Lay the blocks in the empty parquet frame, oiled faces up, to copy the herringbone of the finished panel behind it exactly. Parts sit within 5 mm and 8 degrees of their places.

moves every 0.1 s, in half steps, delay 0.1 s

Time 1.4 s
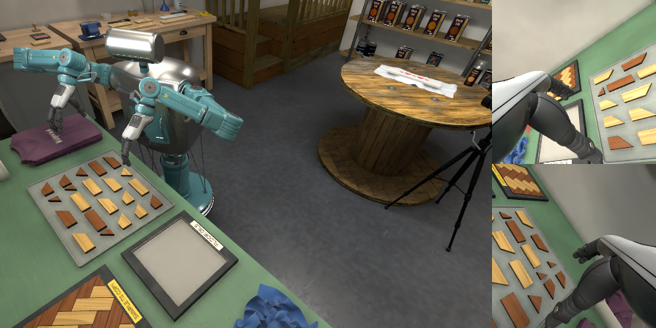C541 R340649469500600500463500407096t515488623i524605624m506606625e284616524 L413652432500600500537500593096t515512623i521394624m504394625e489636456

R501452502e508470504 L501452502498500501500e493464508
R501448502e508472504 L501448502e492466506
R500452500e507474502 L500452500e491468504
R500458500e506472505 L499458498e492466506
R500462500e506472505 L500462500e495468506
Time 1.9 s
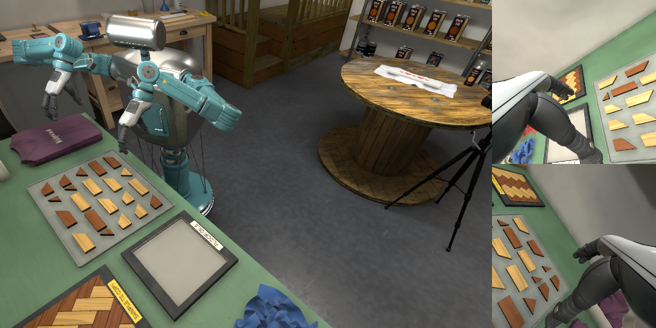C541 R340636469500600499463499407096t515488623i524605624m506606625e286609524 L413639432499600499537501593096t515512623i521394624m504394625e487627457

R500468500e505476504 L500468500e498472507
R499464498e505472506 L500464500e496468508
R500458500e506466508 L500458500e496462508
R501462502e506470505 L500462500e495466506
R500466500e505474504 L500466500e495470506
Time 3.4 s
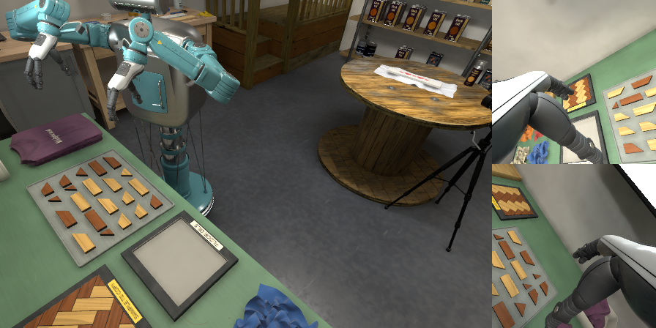C541 R340607469500600499463499407096t515488623i524605624m506606625e291586528 L413609432499600499537501593096t515512623i521394624m504394625e484601462

R500458500e507468500 L500458500502500499500e494464505
R502462499502500499500e507470500 L499460498e494464505
R499466498e506474501 L499466498e496468505
R499474498e504482499 L502474499e498478504
R500484500e505496496 L500486500e493494500
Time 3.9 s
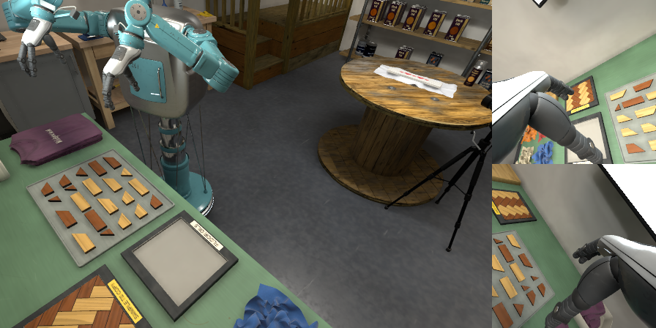C541 R340597469500600500463500407096t515488623i524605624m506606625e293578528 L413599432500600500537500593096t515512623i521394624m504394625e482592464

Re506506491
R499500498
hold
L500498500
hold
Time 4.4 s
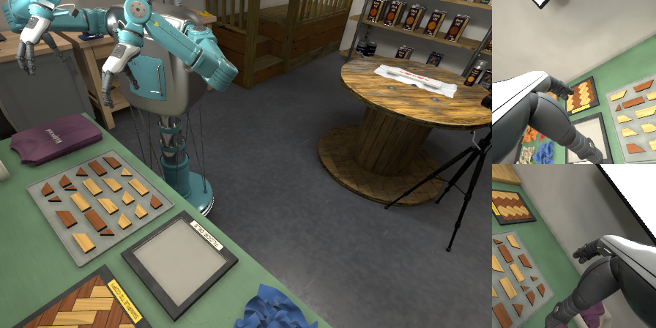C541 R340595469500600500463500407096t515488623i524605624m506606625e293578527 L413598432500600500537500593096t515512623i521394624m504394625e481591464

hold
R500500500
R498504501503496500500
R495510504506494501500
R492518503507492500500e494520502
R489524505510488497500e493536500
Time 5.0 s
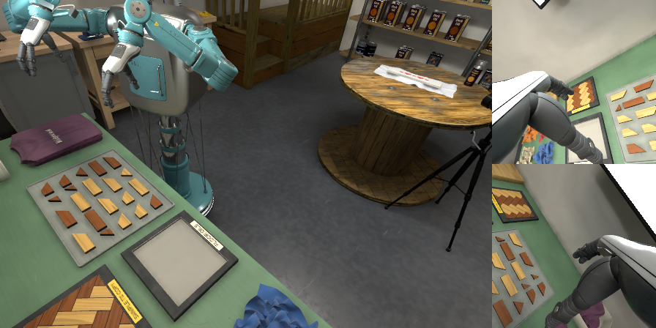C541 R340596469500600502465502406096t515488623i524605624m506606625e293579528 L413597432500600500537500593096t515512623i521394624m504394625e481591464

R486530508513484498500e491538504
R483534510513480498500e489540508
R481538511515478497500e487544512
R479548515516476495500e490556510
R475552516516472495500e489560515
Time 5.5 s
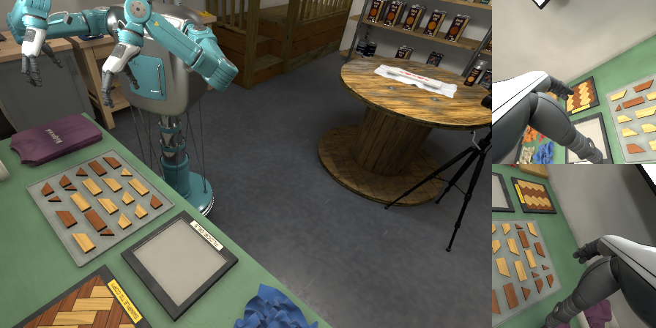C541 R335606473501599515482515403096t515488623i524605624m506606625e290589529 L413597432500600500537500593096t515512623i521394624m504394625e481591464

R470558520518470494500e488566521
R466560525517468493500e489566525
R462568530517466493500e489570533
R459572532514464492500e491572539
R456576538513464491500e493570545
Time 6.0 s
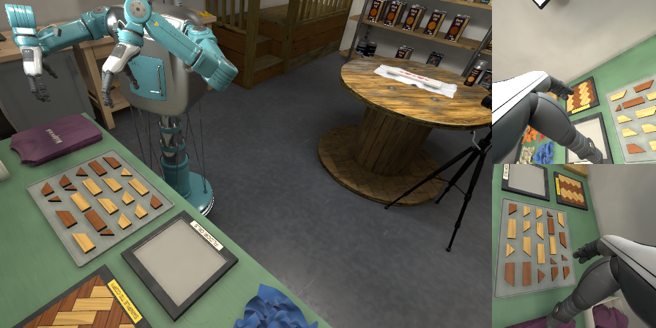C541 R327622480501595530512530405096t515488623i524605624m506606625e287607535 L413597432500600500537500593096t515512623i521394624m504394625e481591464

R453580544513462491500e493572555
R451582551512460489500e497568560
R449584559509460488500e499566566
R447586566506460488500e499560573
R447586573505458489500e501554579
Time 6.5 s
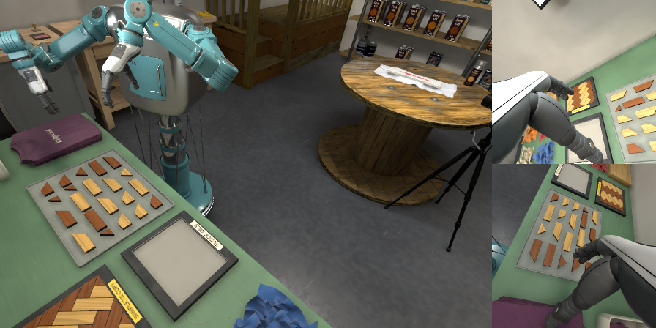C541 R315641492498592538544535417096t515488623i524605624m506606625e286625550 L413597432500600500537500593096t515512623i521394624m504394625e481591464

R446584579502458489500e503548582
R447582586502460489500e506540585
R449580592500460490500e508532588
R449574597497460490500e507522591
R451566603496460491500e506514590
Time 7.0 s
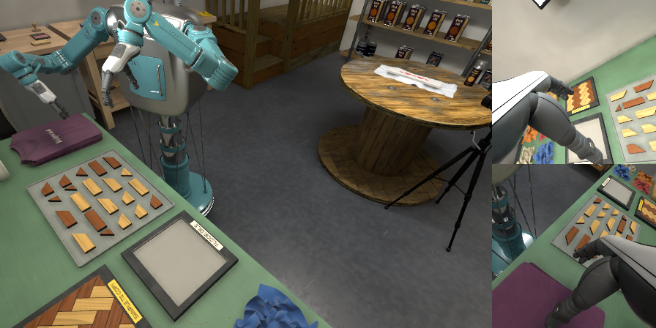C541 R299666516494593537577528443096t515488623i524605624m506606625e287637573 L413597432500600500537500593096t515512623i521394624m504394625e481591464

R453558604496460491500e508504588
R454550606494460492500e508496586
R456542606494460492500e508488581
R460534604494460495500e507480577
R462526600492460493500e505474571
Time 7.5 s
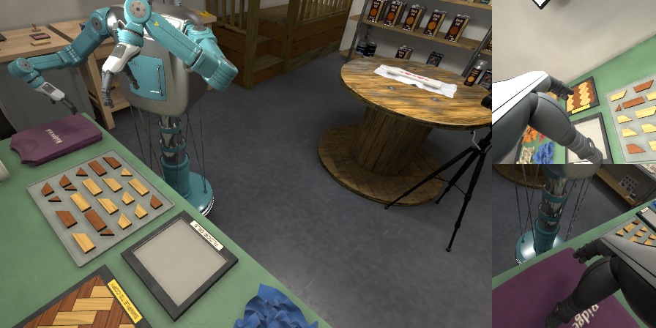C541 R288679541490595530593519469096t515488623i524605624m506606625e289638597 L413597432500600500537500593096t515512623i521394624m504394625e481591464

R464518596492460493500
R466510589492460493500
R469502582492460493500
R471498576492460493500e499458546
R474494569492462493500e497456540
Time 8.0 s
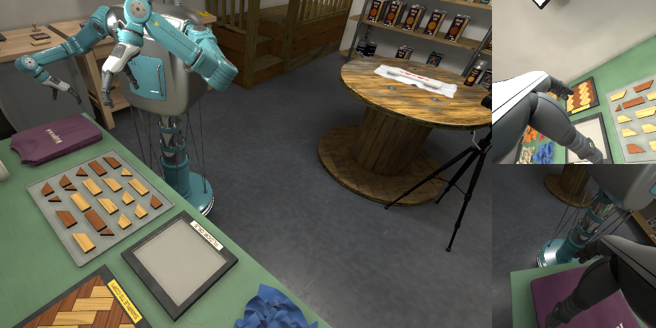C541 R278683565488598518599511503096t515488623i524605624m506606625e290630614 L413597432500600500537500593096t515512623i521394624m504394625e481591464

R476492562494464492500e496458532
R480490554494464492500e496460528
R480486547494466492500e495462524
R482486540494470492500e496466518
R485486533495472494500e495468514
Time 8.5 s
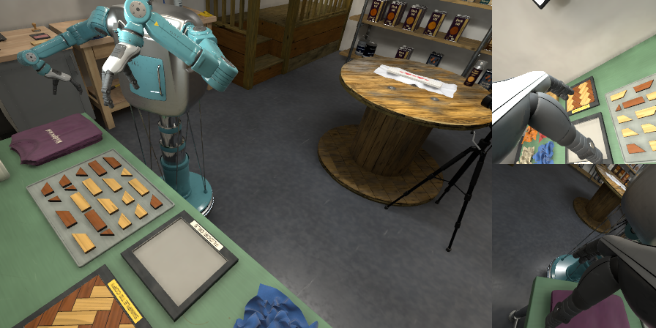C541 R272680582492599506592505538096t515488623i524605624m506606625e290619623 L413597432500600500537500593096t515512623i521394624m504394625e481591464

R489488528497474492500e495470511
R492488523497476492500e495474506
R491490519497480492500e496480505
R493492515498484494500e496480505
R495494511498488497500e498486504
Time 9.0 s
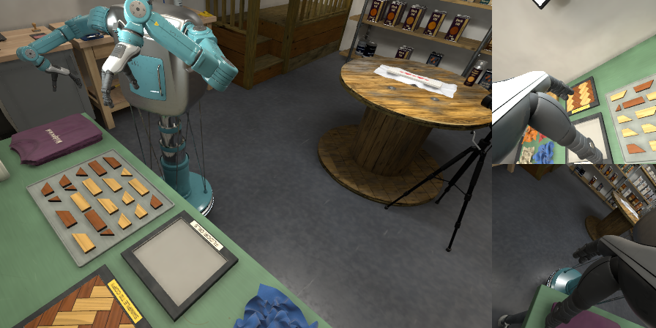C541 R270677588498600501583501556096t515488623i524605624m506606625e289612626 L413597432500600500537500593096t515512623i521394624m504394625e481591464

R496494508499492498500e500492503
R498496504499494498500e498494501
hold
R500500500
hold
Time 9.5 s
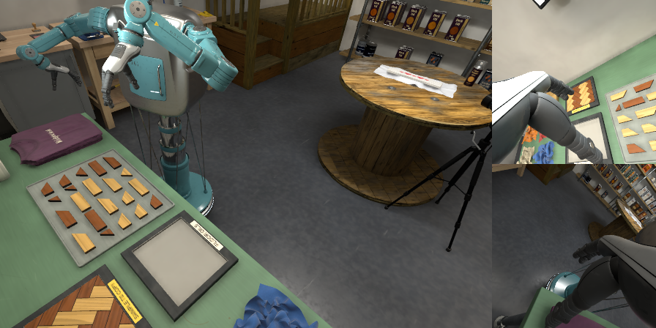C541 R269676590500600500579500562096t515488623i524605624m506606625e288609627 L413597432500600500537500593096t515512623i521394624m504394625e481591464

hold
B501501502
B505507510
B511516524
B518527540
B524536553
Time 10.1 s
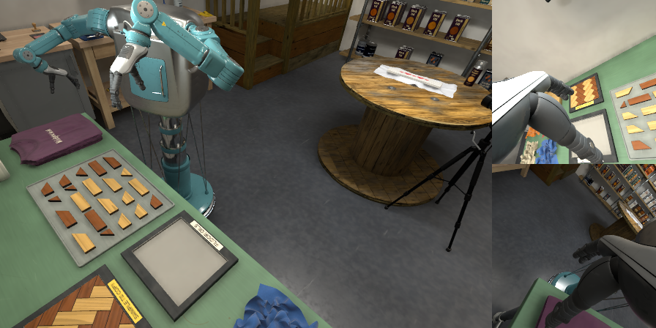C541 R270677579500600499576500566096t515488623i524605624m506606625e289609619 L422597429500600500533500594096t515512623i521394624m504394625e487591463

B528542562
B529546567
B530548569
B530547569
B528543564
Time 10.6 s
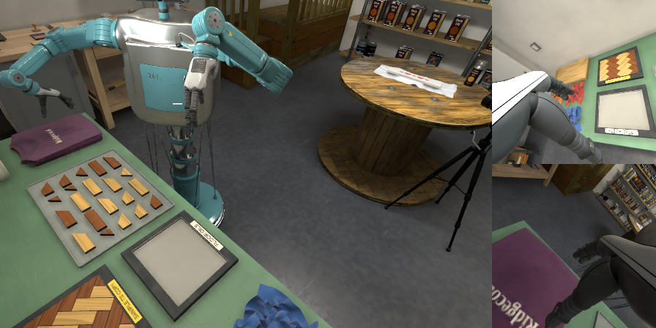C541 R291676522500600500557500582096t515488623i524605624m506606625e297609569 L475597414500600500508500600096t515512623i521394624m504394625e526591464

B524537555
B519530544
B513521531
B507510516
B505503508
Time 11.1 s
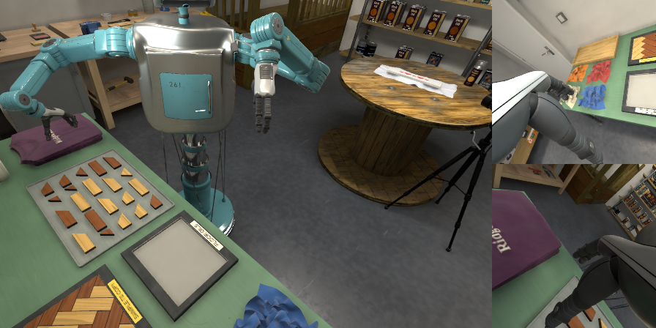C541 R313676487500600500542500591096t515488623i524605624m506606625e313609530 L513598412499600500491500600096t515512623i521394624m504394625e558591472

B510504515
B521511530
B532518545
B540522556
B545526564
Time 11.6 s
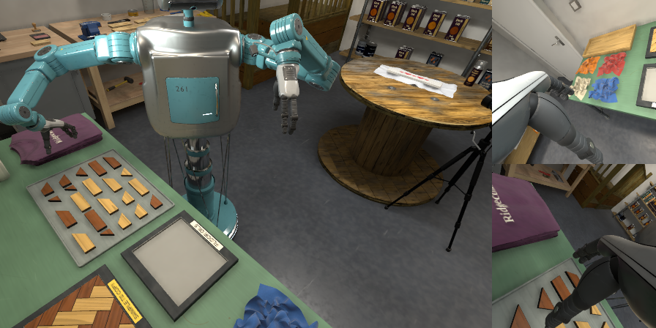C541 R325676463500600500532500595096t515488623i524605624m506606625e319609510 L532597410500600500480500598096t515512623i521394624m504394625e569591474

B547528569
B548528570
B546527568
B542524562
B536520552
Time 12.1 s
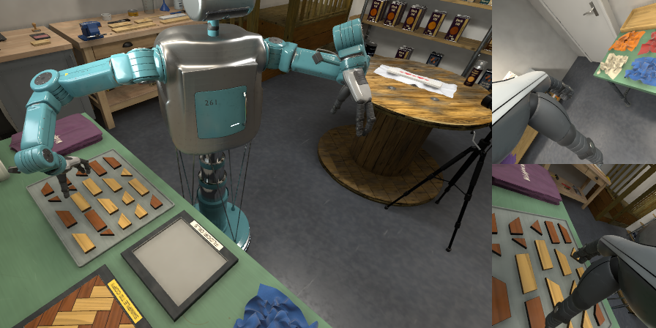C541 R361676415500600500509500600096t515488623i524605624m506606625e347609455 L574598413500600500458500591096t515512623i521394624m504394625e597591485

B528515540
B518510526
B507504511
hold
hold
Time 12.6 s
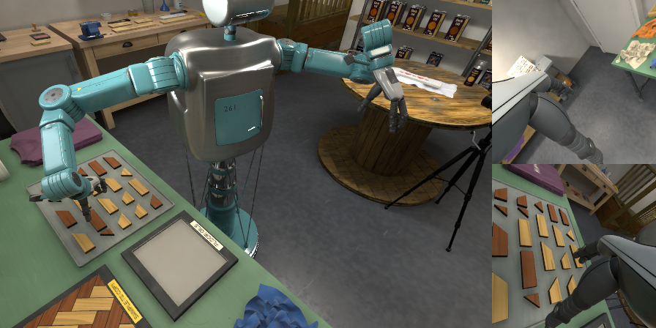C541 R386676393500600500495500600096t515488623i524605624m506606625e367609431 L598598419500600500446500584096t515512623i521394624m504394625e611591493

hold
hold
hold
hold
hold
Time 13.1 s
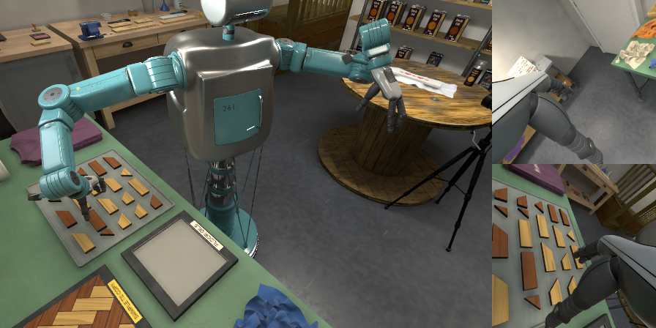C541 R385676394500600500496500600096t515488623i524605624m506606625e366609431 L597597419500600500446500584096t515512623i521394624m504394625e610591493

hold
hold
hold
L500504497
L502514493500502503500
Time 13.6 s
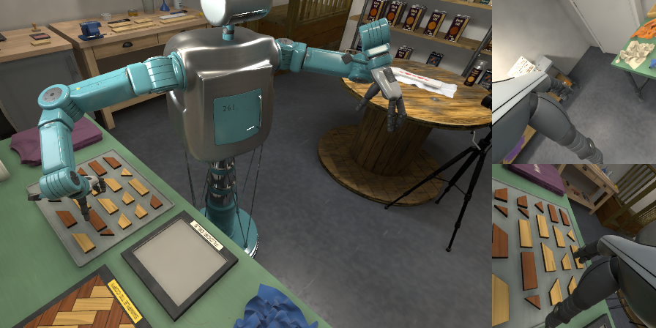C541 R385676394500600500496500600096t515488623i524605624m506606625e366609431 L597597419500600500446500584096t515512623i521394624m504394625e611591493

L505526489
L509538486498502504500e500530503
L511550482498504504500e499540506
L512560479498504507500e498546507
L513570478498504507500e496552508
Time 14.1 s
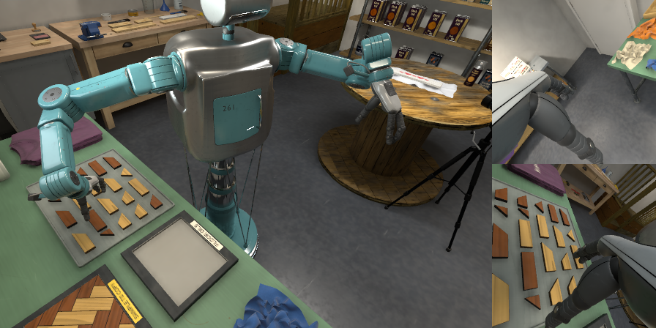C541 R385676394500600500496500600096t515488623i524605624m506606625e366609431 L599607415496600499449499586096t515512623i521394624m504394625e610597494

L515584479496504505500e493558510
L514594482496504505500e491564519
L516604488496504505500e489566525
L518614494498504504500e485570531
L517622500497502502500e480572537
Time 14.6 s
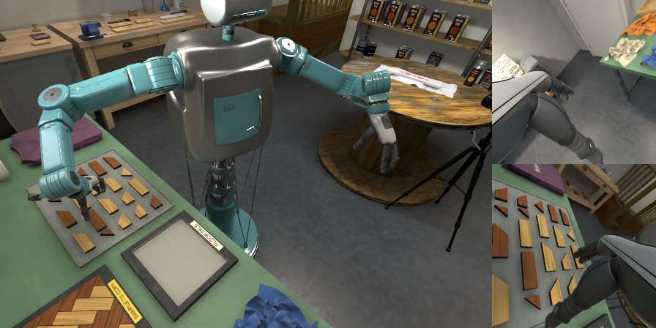C541 R385676394500600500496500600096t515488623i524605624m506606625e366610431 L602631411491600497452498588096t515512623i521394624m504394625e608612498

L516630508497502502500e476572542
L513634518e473570547
L516638525499502498500e467568549
L520642530499502496500e459568550
L524648537498498494500e453570547
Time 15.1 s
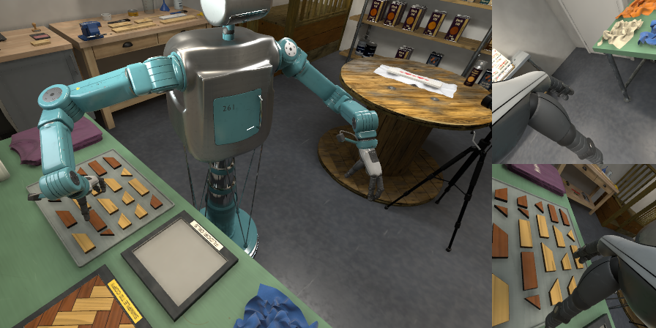C541 R385676394500600500496500600096t515488623i524605624m506606625e366609431 L607666414490599496454499589096t515512623i521394624m504394625e602631509

L532656544498494491500e442572545
L535668558502492489500e431572541
L535680581506488488500e420568539
L522690608513488488500e412564539
L503694636521490487500e405558540
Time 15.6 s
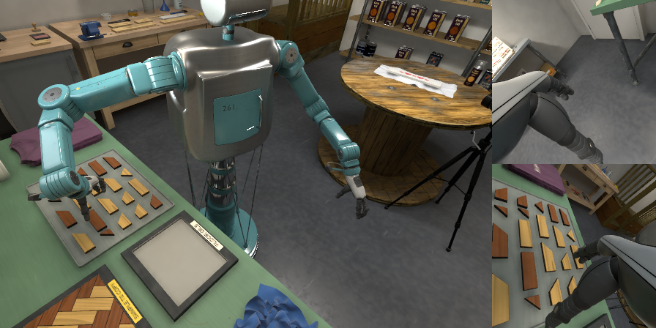C541 R385676394500600500496500600096t515488623i524605624m506606625e366609431 L615706428497600497449501586096t515512623i521394624m504394625e585649520

L481690660526492491500e404550541
L456676676530496493500e406538541
L437656681531500495500e410528539
L421632677530502498500e417518536
L415606664528502501500e426512532
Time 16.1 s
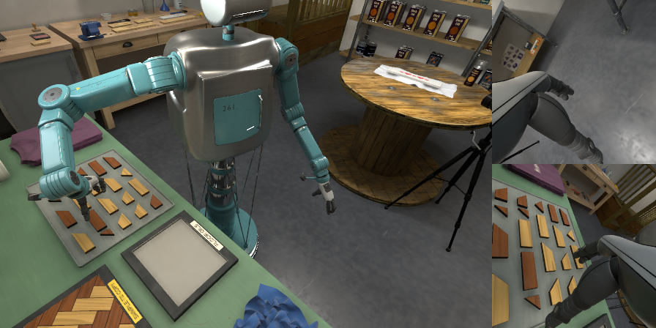C541 R385676394500600500496500600096t515488623i524605624m506606625e366610431 L606757476504597522445484582096t515512623i521394624m504394625e562661531

L416582646524504502500e436506527
L426560622520504503500e449502522
L440540594517504503500e462500516
L459524562512504503500e474500512
L476512532e486500505
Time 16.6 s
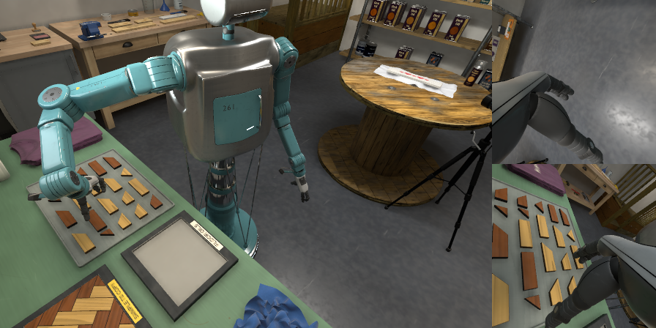C541 R385676394500600500496500600096t515488623i524605624m506606625e366609431 L587774509503592540449467579096t515512623i521394624m504394625e546662538

Le496500501
hold
L502500499
hold
R500502500t500504501i500492501m500496500
R500506500t500509501i500487501m500490500
R500514500t500511501i500486500m500488500
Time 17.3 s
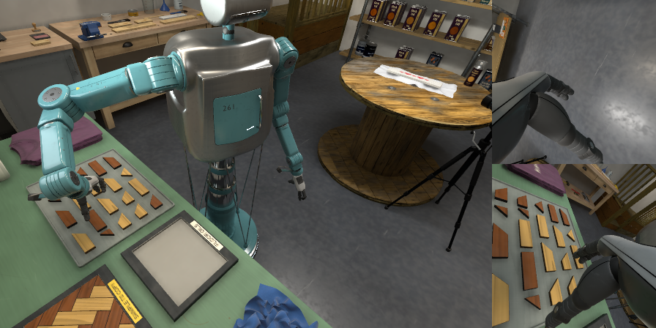C541 R385676394500600500496500600096t515489623i524603625m506605625e366609431 L585775512502591541449466579096t515512623i521394624m504394625e545662539

R502522499t500513500i500489500m500488500
R502528499t500512500i500488500m500488500
R500532497t500512500i500487500m500488500
R500534497t500513500i500488500m500488500
R502534499t500511500i500490500m500488500
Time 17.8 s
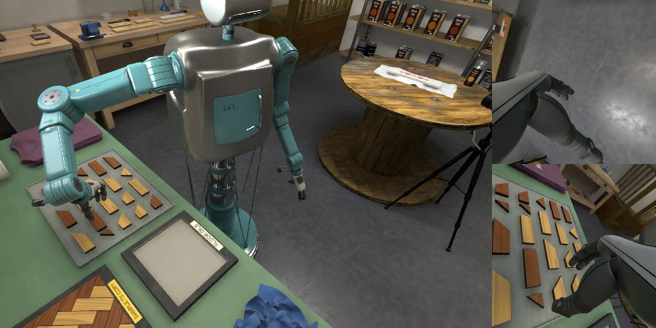C541 R385682393500600500496500600060t515508624i524581625m506586625e367610429 L585775512502591541449466579096t515512623i521394624m504394625e545662539

R502534499t500510500i500495500m500489500
R502534499t500508500i500496500m500495500
R500534497t500503500i500498500m500496500
R500534497t500499500i500499500m500499500
R502534499t500507498i499496499m500494498
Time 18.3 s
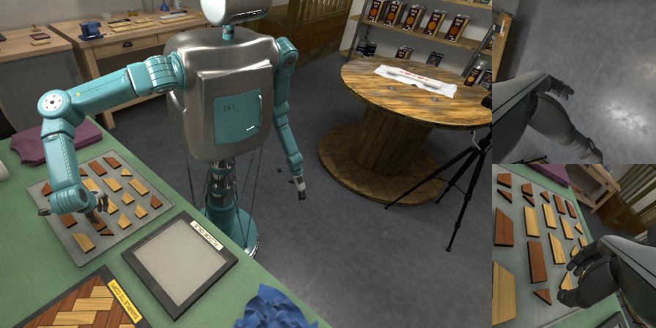C541 R385692393500600500496500600034t515522625i524571625m506572625e368611425 L585775512502591541449466579096t515512623i521394624m504394625e545662539

R502534499t500501500i500499500m500499500
R502536499t500507499i500497499m500497499
R500536497t500498501i500502501m500502501e511512485
R502534499
R503530498
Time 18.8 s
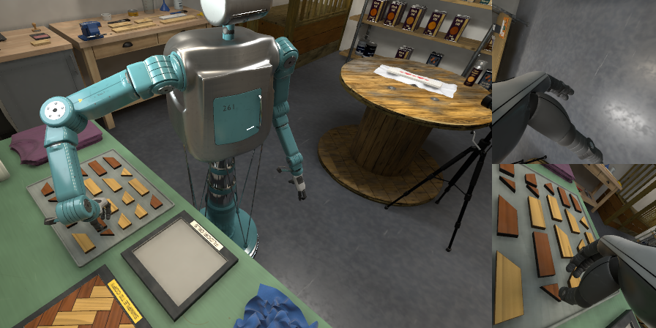C541 R385701393500600500496500600027t515526624i524568625m506569625e371614422 L585775512502591541449466579096t515512623i521394624m504394625e545662539

R502528499
R502520499
R500512500
R500506500
hold
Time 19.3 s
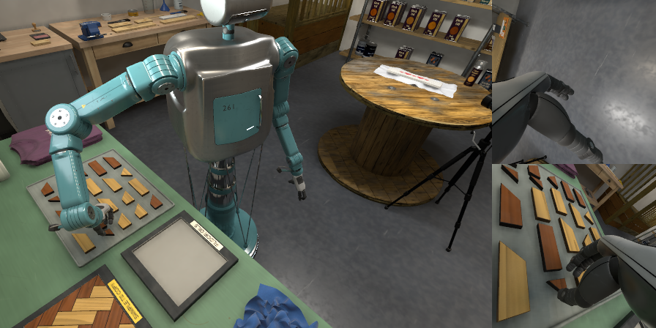C541 R386707392500600500496500600032t515523625i523570626m506570625e373618421 L585775512502591541449466579096t515512623i521394624m504394625e545662539

hold
R502508499t500503500i500497500m500498500
R502516499500502500500t500504499i500497499
R502522499t501511498i500494499m500495499
R500524500t500501500i500499500m500498500
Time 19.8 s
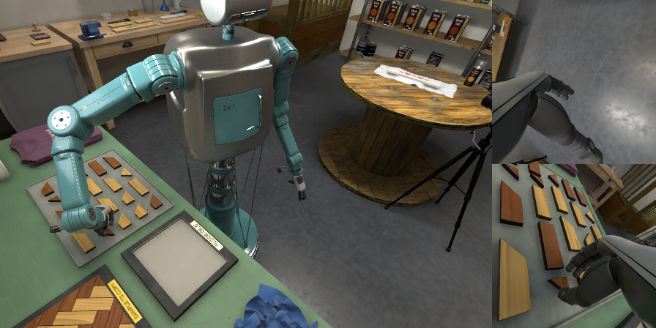C541 R386709392500600500496500600028t515525624i523568626m506569625e374620421 L585775512502591541449466579096t515512623i521394624m504394625e545662539

R499520498
R500512500
R500506500
hold
hold
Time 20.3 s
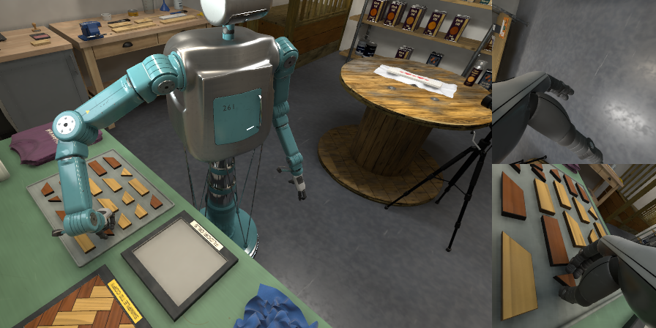C541 R386713392500600500497500600025t515527624i523567626m506567625e376624421 L585775512502591541449466579096t515512623i521394624m504394625e545662539

hold
Rt500504500i500494500m500495500
hold
Rt500505500i500494500m500495500
Rt500504500i500494500m500495500
Rt500500499i500498500m500499500
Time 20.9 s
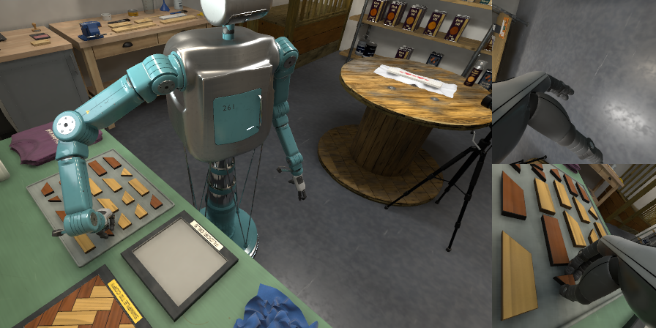C541 R386714392500600500497500600017t515530625i524561626m506562626e376624421 L585775512502591541449466579096t515512623i521394624m504394625e545662539

Rt500504499i500498499m500498499
R500500500t500506498i500498498
Rt500507499i500497499m500498499
R500490500
R500476500t501505499m500497499
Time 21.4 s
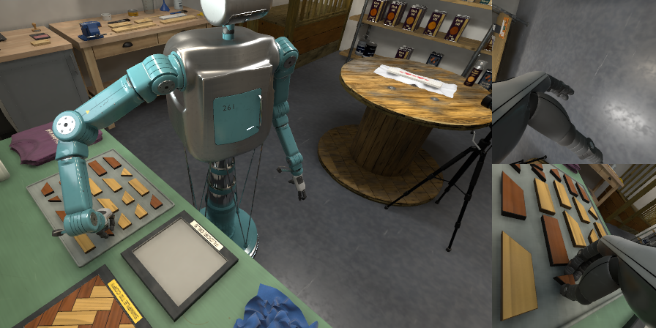C541 R386713392500600500497500600015t515531624i524560625m506562625e376624421 L585775512502591541449466579096t515512623i521394624m504394625e545662539

R506462495500502500500i499497499
R519456486500508500500
R539458472500516500500
R560466456502526499500
R577476443502534499500
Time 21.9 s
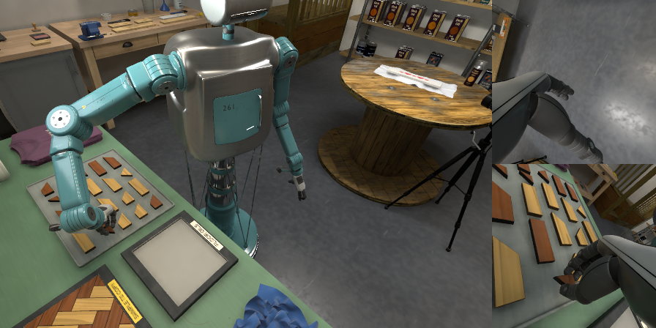C541 R392703388500600499505501600015t515531624i524560626m506561625e374619419 L585775512502591541449466579096t515512623i521394624m504394625e545662539

R587490436500538500500
R591498435500538500500
R592500433500538500500
R592500433500538500500
R592500433500540500500
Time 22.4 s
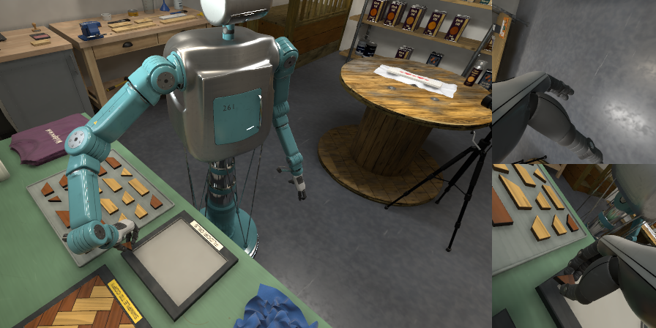C541 R413701373500600500535500594015t515531624i524560625m506561625e387631410 L585775512502591541449466579096t515512623i521394624m504394625e545662539

R587504436498538501500
R582512440497534500500
R571518451497528500500
R550522463497522500500
R527518480500514500500
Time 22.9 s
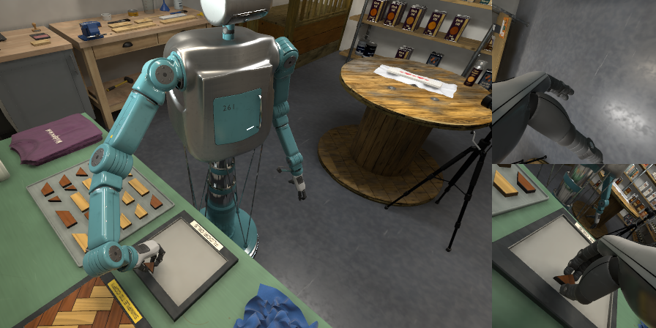C541 R436704356500600501565500576015t515531624i524560625m506561625e406637400 L585775512502591541449466579096t515512623i521394624m504394625e545662539

R511510492
hold
hold
hold
R502508503489498508500
R506518505482498516500
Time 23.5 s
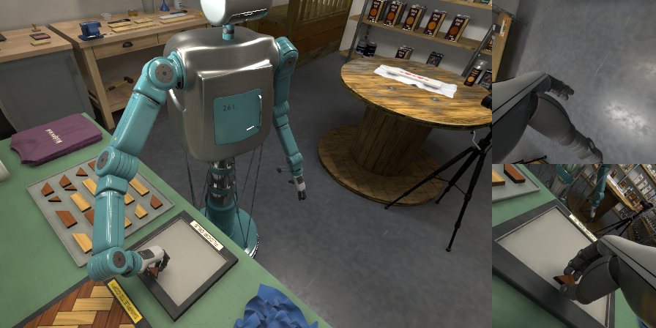C541 R439706354500600501568500574015t515531624i524560625m506561625e411637398 L585775512502591541449466579096t515512623i521394624m504394625e545662539

R508520507482498516500
R505518504484500512500
R502516503490500507500
R500512503
R500506500
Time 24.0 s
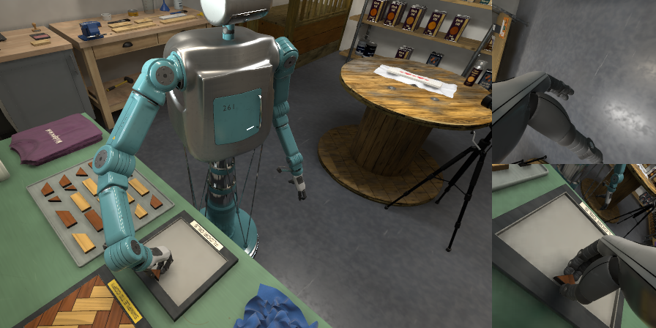C541 R439711354488598487566518573015t515531624i524560625m506561625e407640403 L585775512502591541449466579096t515512623i521394624m504394625e545662539

hold
hold
Rt500503499i500499499m500499499
Rt499500500i500499500m500499500
Rt500499500i500501500m500501500
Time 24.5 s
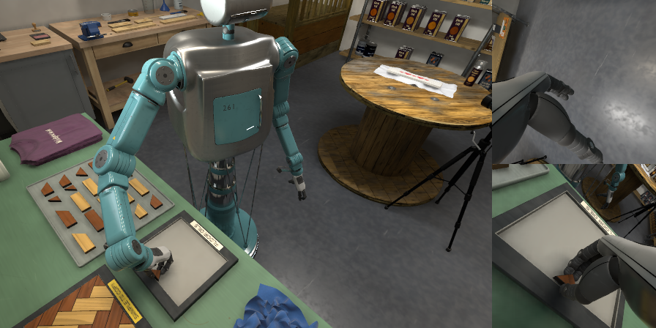C541 R439711354488598486566518573015t516531624i524560625m506561625e407640403 L585775512502591541449466579096t515512623i521394624m504394625e545662539

Rt500498500i500502500m500502500
Rt500497500i500502500m500503500
Rt500496500i500503500m500503500
Rt500492501i499507500m500506500
Rt499491501
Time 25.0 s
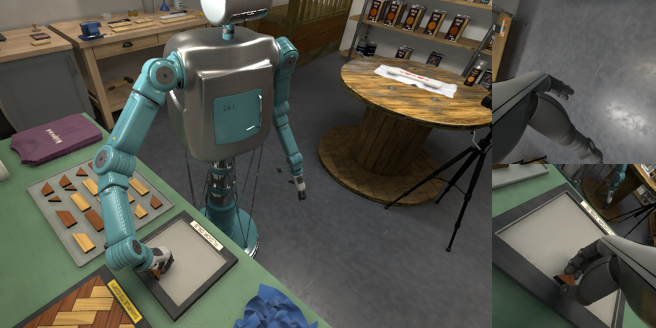C541 R440711354488598486566518573019t516530624i524563626m506565626e407640403 L585775512502591541449466579096t515512623i521394624m504394625e545662539

Rt499492501m500503500
Rt499494500i500501500
R498500497
R491500492500500500500t500502500
R489498488t501505500
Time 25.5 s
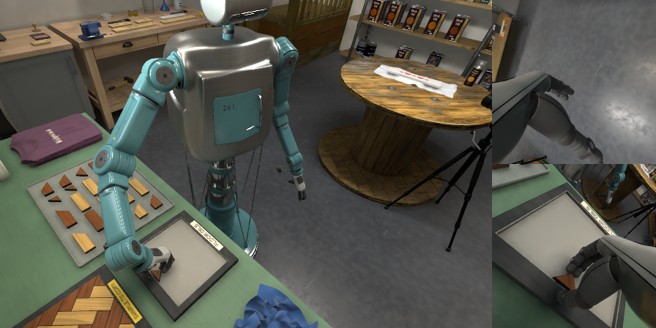C541 R439711354488598487566518573034t515520624i524569625m506569626e407640402 L585775512502591541449466579096t515512623i521394624m504394625e545662539

R490498490
R495500494
Rt500501500
R500500500498500501500
R504500505
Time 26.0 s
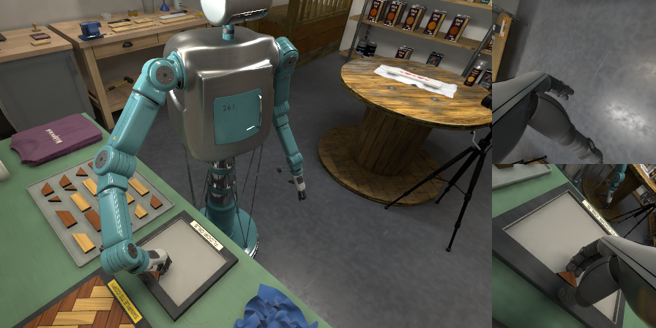C541 R438711352488598487566518573030t515524624i524570626m506570626e408639401 L585775512502591541449466579096t515512623i521394624m504394625e545662539

R502490503508500494500m500498499
R499472498523500481500
R498460497525500477500m501500500
R499460498515500487500m500501500
R500472500
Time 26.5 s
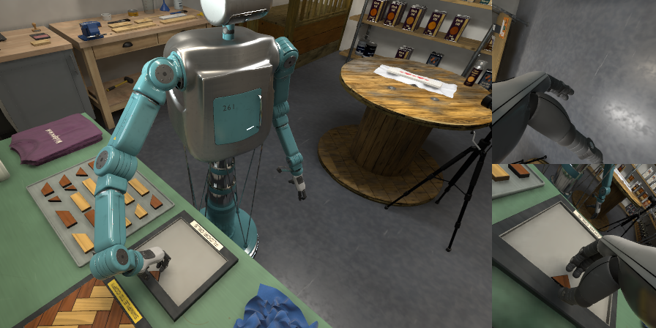C541 R438706353498600498567503574029t515525624i524569626m506568625e410637398 L585775512502591541449466579096t515512623i521394624m504394625e545662539

R500486500
hold
hold
hold
B502501494
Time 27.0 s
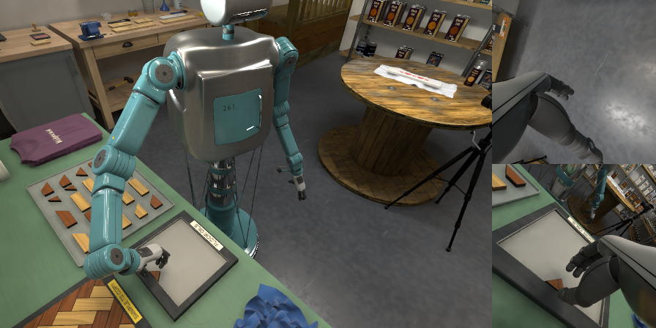C541 R438702353500600500567500574030t515524624i524569626m506569625e409636397 L585775512502591541449466579096t515512623i521394624m504394625e545662539

B506504484
B510508472
B514510461
B518512452
B521515443
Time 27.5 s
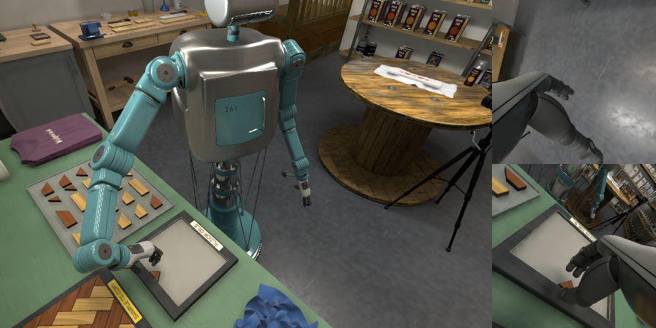C541 R430702356500600500574500567030t515524624i524569626m506569625e407636402 L592775499506591541457466584096t515512623i521394624m504394625e553662532

B524517436
B526517430
B528518426
B528519424
B529519424
